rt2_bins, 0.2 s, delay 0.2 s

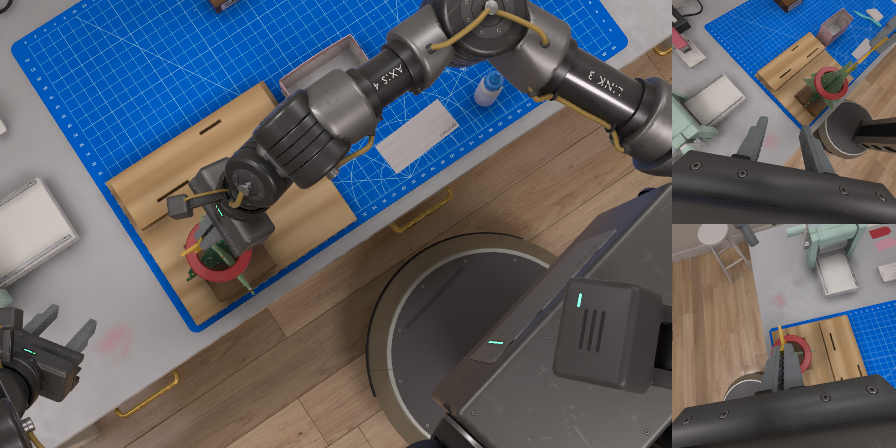R 496 234 299, 12 53 -84, 98 -22 0, 3. L 546 440 297, 21 -51 -84, -92 -39 0, 44. Base. Camera 280 198 1415, 9 -8 -99, -72 -70 -1

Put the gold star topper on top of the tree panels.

0 128 128 124 128 128 128 254 128 128 128 128 128 128 154 128 128 128
